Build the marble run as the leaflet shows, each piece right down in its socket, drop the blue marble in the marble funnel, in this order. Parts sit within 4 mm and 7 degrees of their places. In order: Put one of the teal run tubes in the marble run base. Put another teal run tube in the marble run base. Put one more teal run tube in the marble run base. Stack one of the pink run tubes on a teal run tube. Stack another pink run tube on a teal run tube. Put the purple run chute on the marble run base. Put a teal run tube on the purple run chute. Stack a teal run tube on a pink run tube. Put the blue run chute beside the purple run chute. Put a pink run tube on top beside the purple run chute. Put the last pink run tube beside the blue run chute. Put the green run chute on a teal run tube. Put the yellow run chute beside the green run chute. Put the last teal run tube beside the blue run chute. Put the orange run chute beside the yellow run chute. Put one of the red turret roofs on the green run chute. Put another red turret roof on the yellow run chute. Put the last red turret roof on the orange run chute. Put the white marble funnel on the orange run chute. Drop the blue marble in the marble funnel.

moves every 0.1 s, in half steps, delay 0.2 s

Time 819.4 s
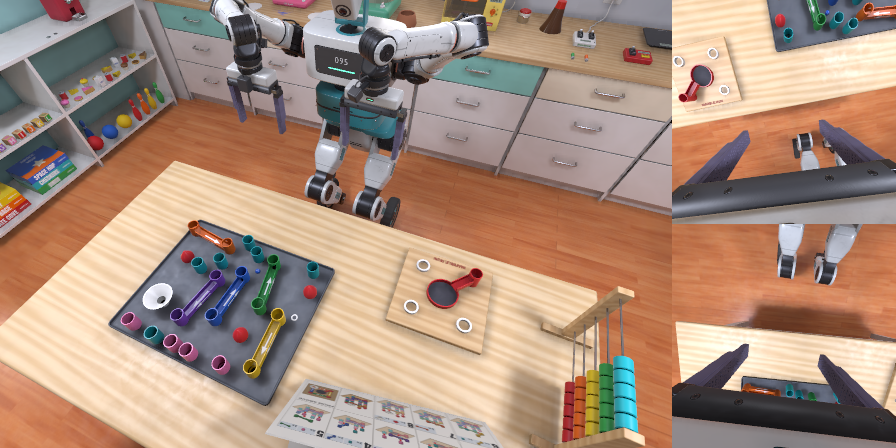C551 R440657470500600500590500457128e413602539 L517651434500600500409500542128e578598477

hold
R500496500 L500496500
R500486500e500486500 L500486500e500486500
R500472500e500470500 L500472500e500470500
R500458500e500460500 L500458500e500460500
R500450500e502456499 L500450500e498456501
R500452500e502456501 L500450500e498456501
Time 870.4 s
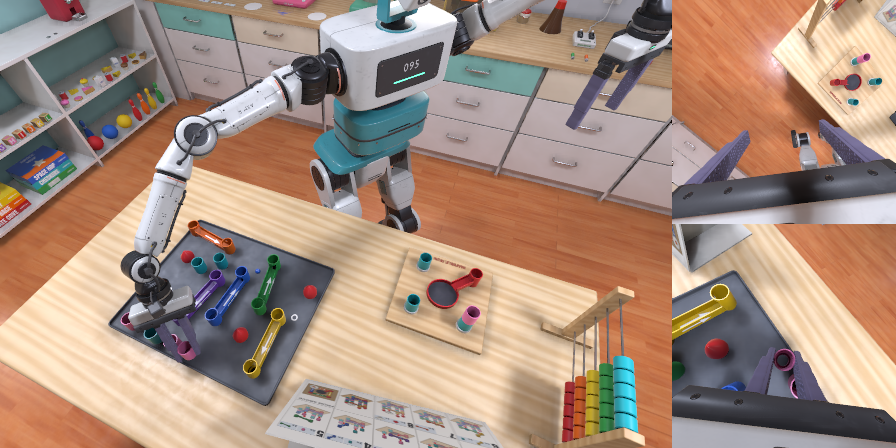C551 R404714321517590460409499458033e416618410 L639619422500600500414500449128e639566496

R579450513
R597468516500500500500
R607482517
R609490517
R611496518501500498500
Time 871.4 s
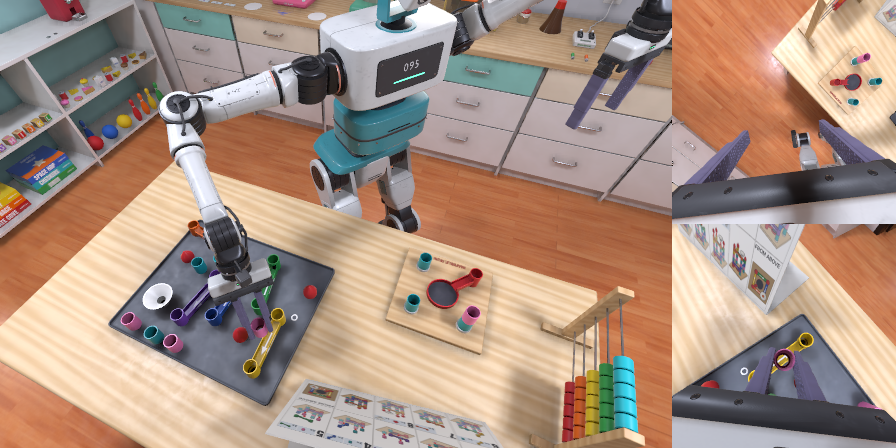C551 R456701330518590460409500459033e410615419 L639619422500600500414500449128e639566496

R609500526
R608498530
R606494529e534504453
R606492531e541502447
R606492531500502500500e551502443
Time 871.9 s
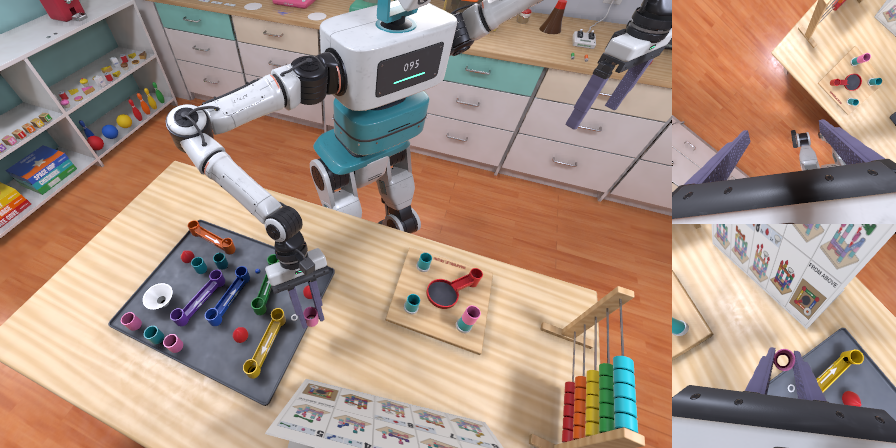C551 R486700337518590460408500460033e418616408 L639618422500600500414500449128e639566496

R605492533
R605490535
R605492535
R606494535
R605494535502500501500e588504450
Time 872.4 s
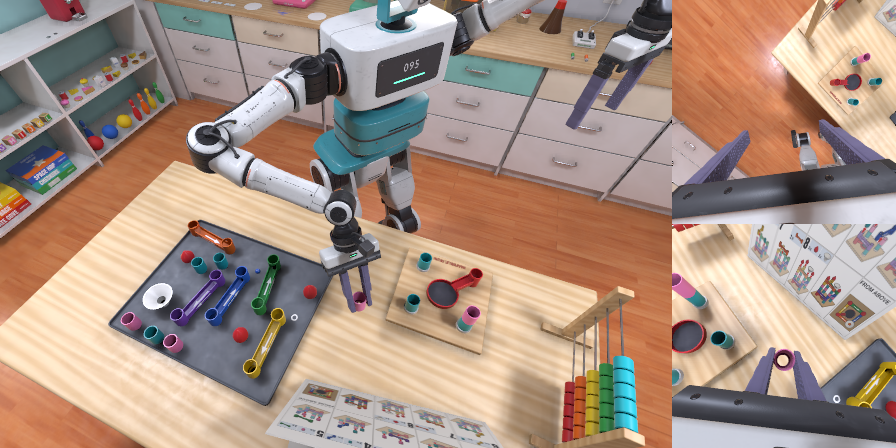C551 R512698345517590459408500461033e430617396 L639619422500600500414500449128e639566496

R593496532e582496458
R576498525
R544500514501502498500
R515500504
R500500500
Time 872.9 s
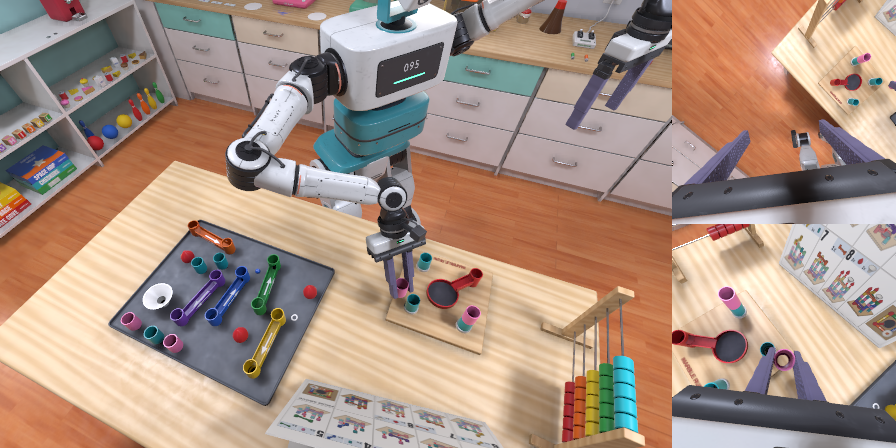C551 R537697353517590460408500461033e451618384 L640619422500600500414500449128e639566496

hold
hold
R500500500
R509504498
R529510493
R540518490
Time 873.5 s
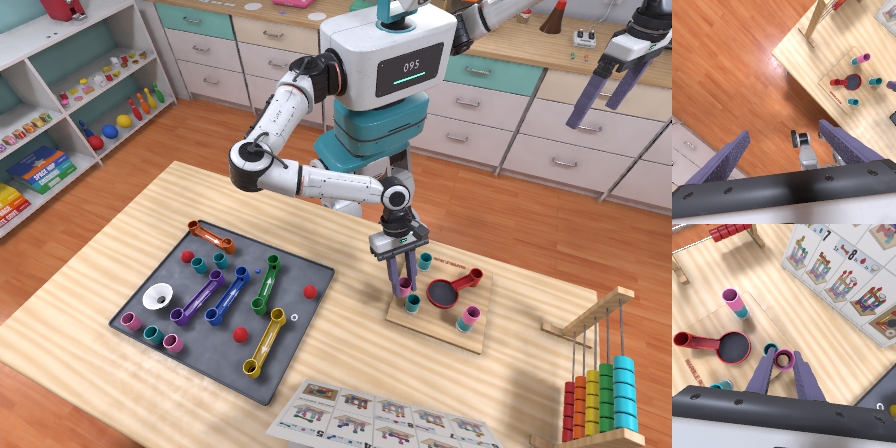C551 R538697353517590460408500462033e454619383 L639619422500600500414500449128e639566496

R538522492
R526524495
R511522497
R502518499
R500516500
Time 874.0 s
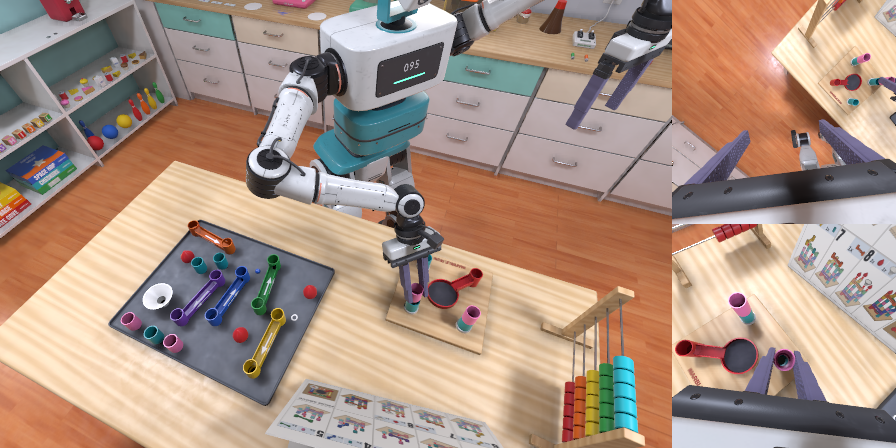C551 R546703352517590460408500462033e462622381 L639619422500600500414500449128e639566496

R499514502
R500512500
R500510500
R500506500
hold
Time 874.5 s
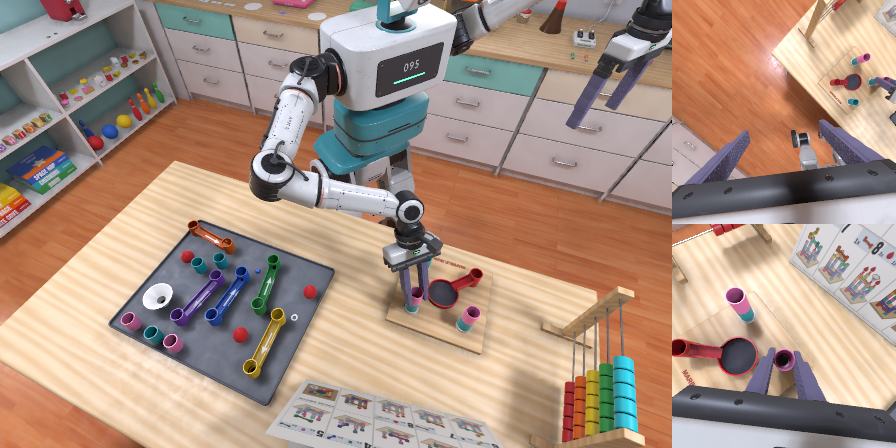C551 R546706351517590460408500462033e463623381 L639619422500600500414500449128e639566496

hold
R500506500500500500515
hold
hold
hold
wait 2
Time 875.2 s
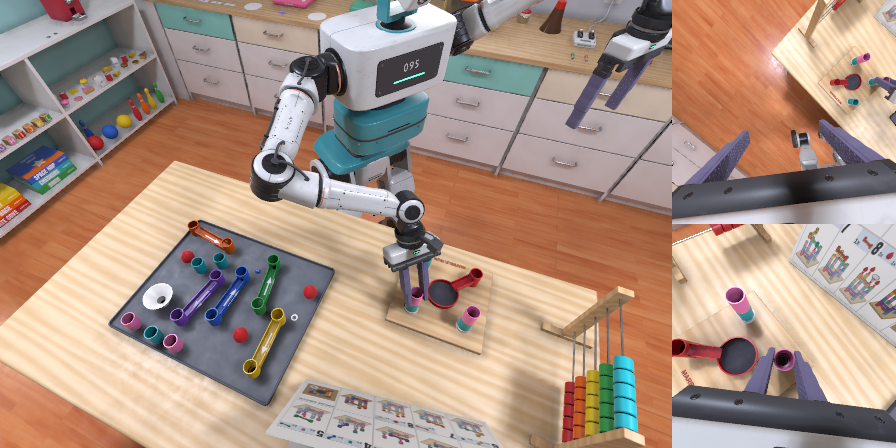C551 R546707352517590460408500462045e463624381 L639619422500600500414500449128e639566496

R500488500
R500466500
R487448501502502501500
R458438501504506501500
R429446501503512503500e438464514
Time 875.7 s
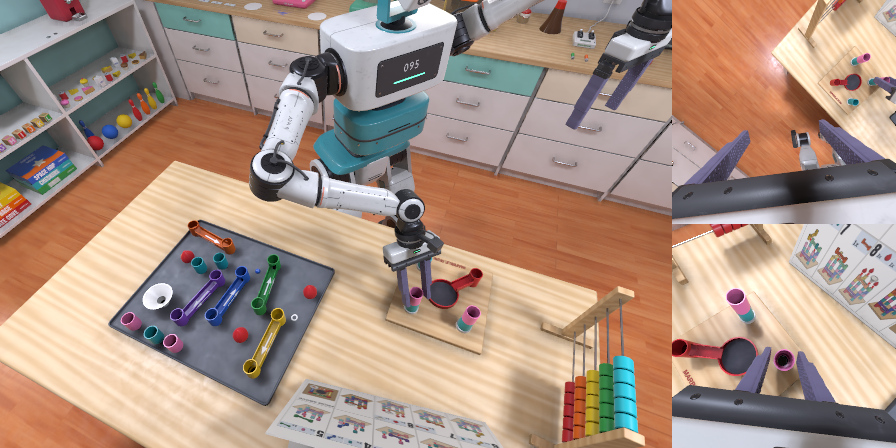C551 R546702351517590460408500462048e461621381 L639619422500600500414500449128e639566496

R408464504505516504500
R395482505506518502493
R389492503506518502500
R389498503508518502500
R391504503508520502500
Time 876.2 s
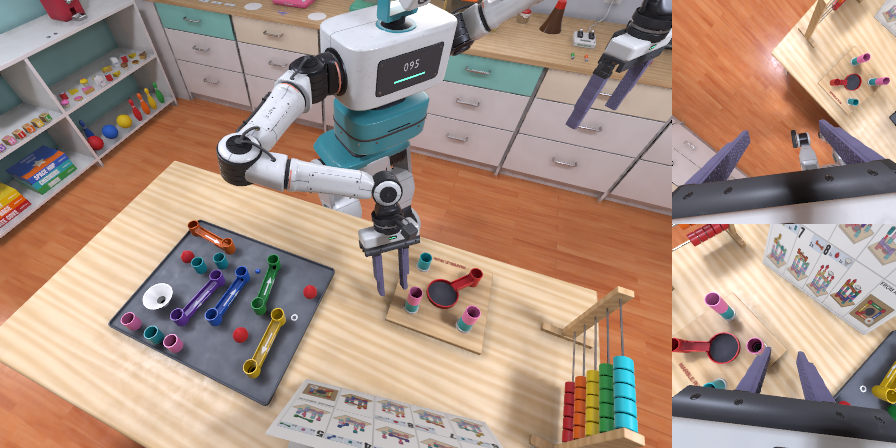C551 R526692352511592462404500472048e445616386 L640619422500600500414500449128e639566496

R391510505508520502500
R391514505508520502500
R391518505506520502500
R391518503506520502500
R393520504506520502500
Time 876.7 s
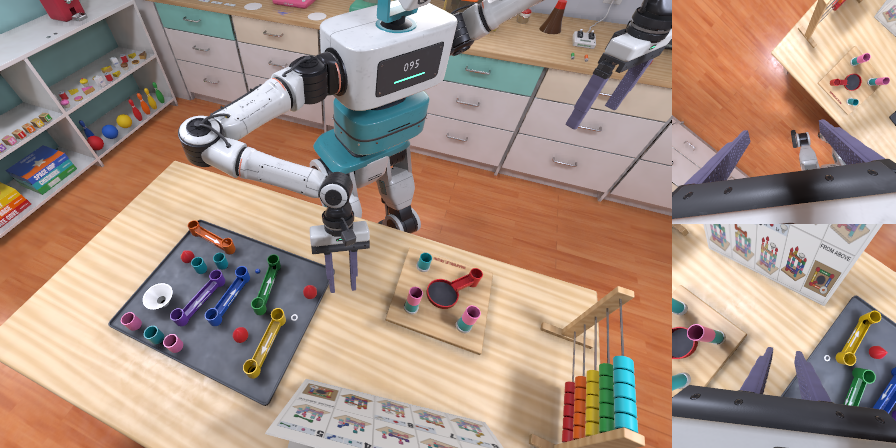C551 R493694354503594467400501492041e420616405 L639619422500600500414500449128e639566496

R393518506506520502500
R393518506508520500500
R393516506506520500500e467498559
R393516506506522500500e472502559 Le500504500
R392516508506522500500e479500554
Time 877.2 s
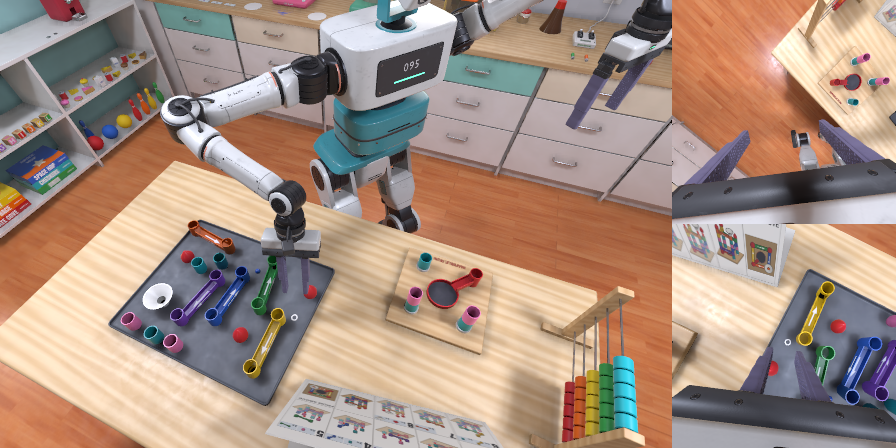C551 R463699355497596473401501511041e409615422 L639619422500600500414500449128e639566496

R393514506506522500500e482496549
R392514508506522500500e484498543
R392512508506522500500e489498539
R392512508506522500500e492498531
R392512508504522499500e494500523
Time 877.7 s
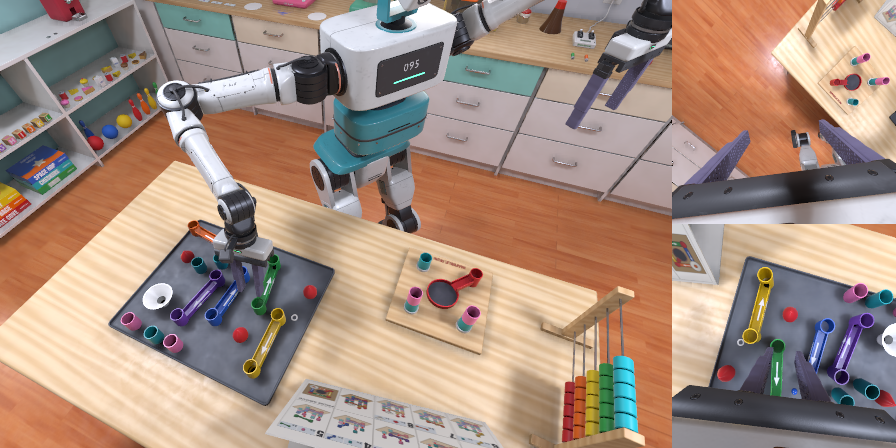C551 R434703357494598480405500531041e404614435 L639619422500600500414500449128e639566496

R392514508504522499500e495500517
R401514506505522497500e498500508
R415516506505518497500e498500499
R441514505504512501500e501502496
R473506501501506502500
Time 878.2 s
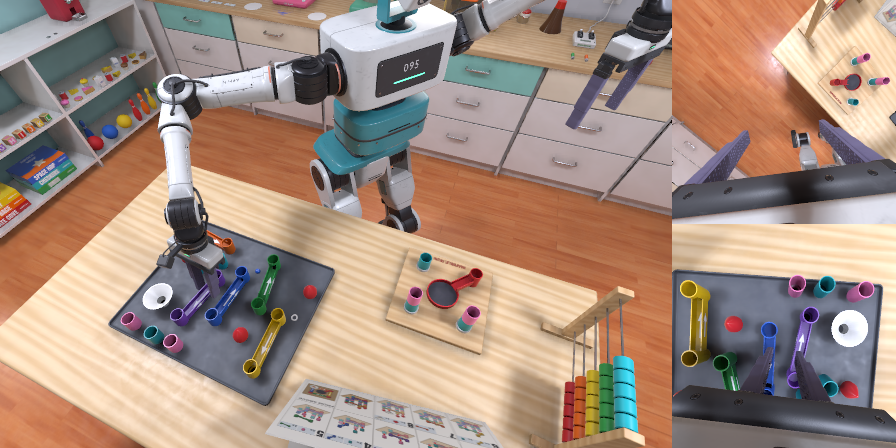C551 R405706359493599486414501550041e403614439 L639619422500600500414500449128e639566496

hold
hold
R502500501500500500500
hold
R500510500
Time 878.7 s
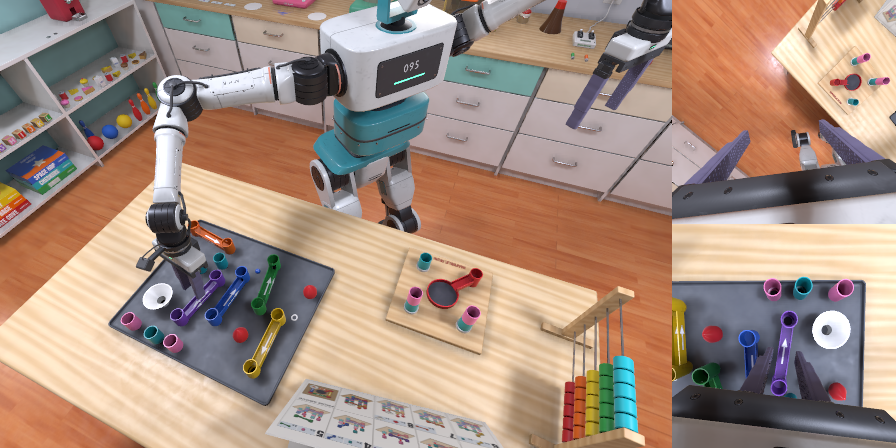C551 R400708360492599488416500554041e403615438 L639618422500600500414500449128e639567496

R498530499
R498548499
R500558500
R500554500
R500534500
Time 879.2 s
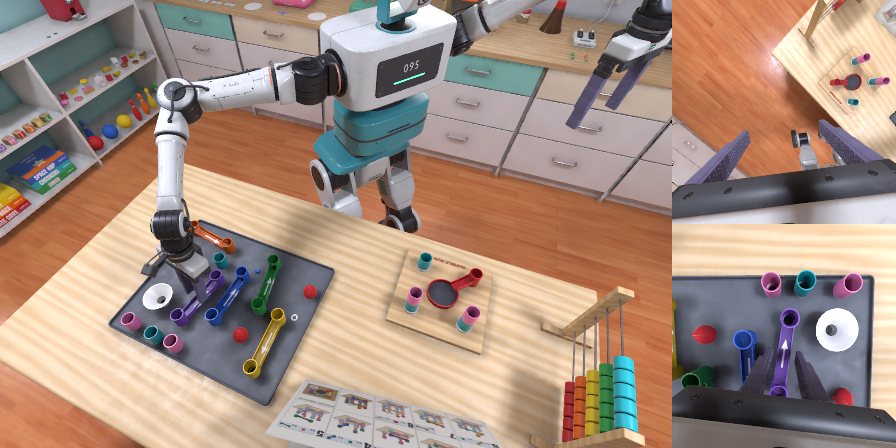C551 R399717360492599488416500554041e404615434 L639619422500600500414500449128e639567496

R500514500
hold
hold
R500500500500500500460
hold
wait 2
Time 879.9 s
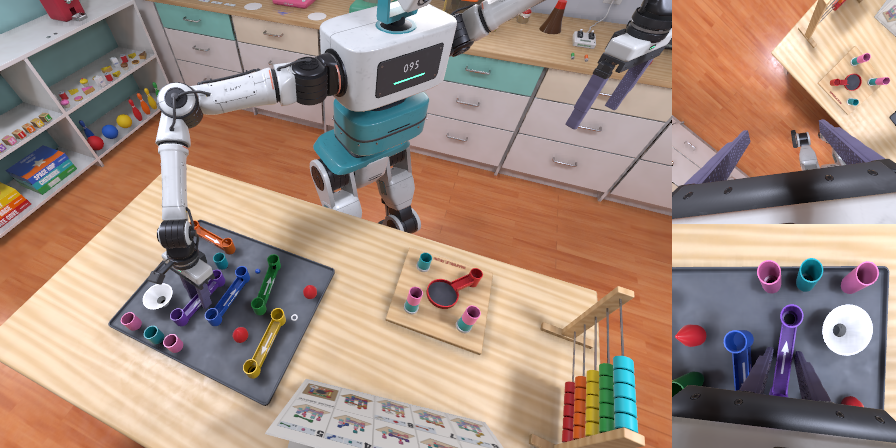C551 R399722360492599488416500554041e405615432 L639619422500600500414500449128e639567496

hold
hold
R500496500
R500472500
R502444501e493500533
R522424502500492500500e488498538
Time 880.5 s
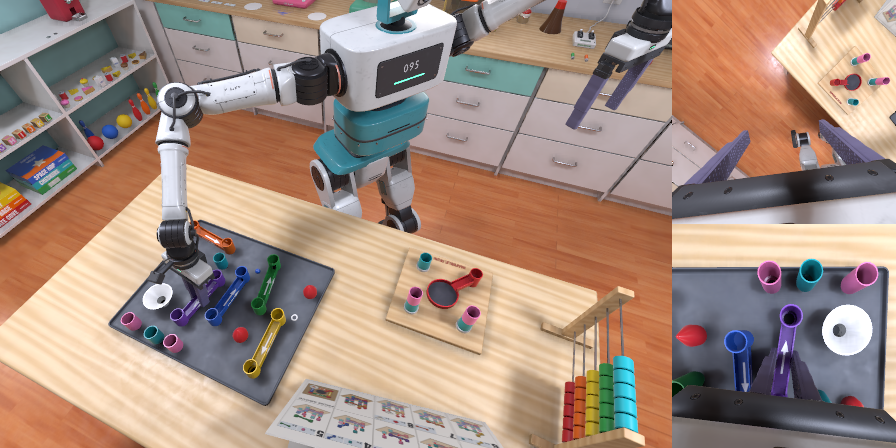C551 R399719359492599488416500554025e404615433 L639619422500600500414500449128e639567496

R548416501500482500500e491496533
R574426504502474501500
R595442503502470499500
R605458504502468499500
R609466505502468499500
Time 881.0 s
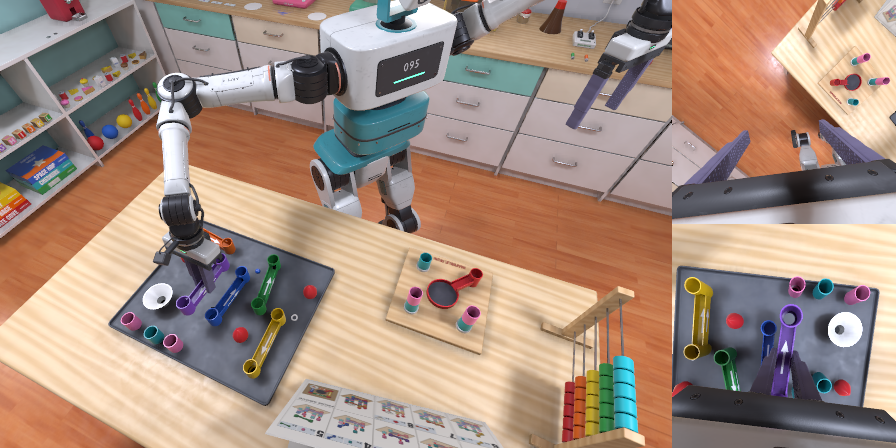C551 R412701360493599486409499541025e402614440 L639619422500600500414500449128e639566496

R611472505502468499500e505504474
R611476505502468499500e509508467
R611478503501468498500e514506458
R613482504501468498500
R612484506501468498500
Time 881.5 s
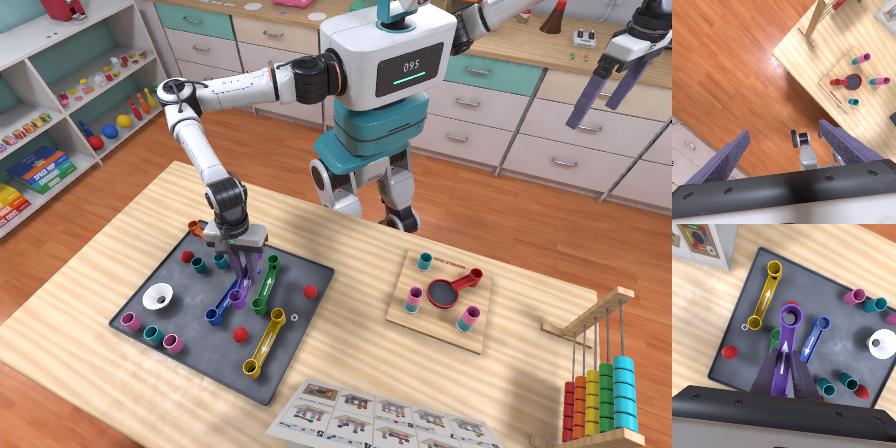C551 R445692361498599486400499508025e404614432 L639619422500600500414500449128e639566496

R612484508502468499500
R614486508502468499500
R614486508500468500500
R613486510500468500500
R611488512501468498500
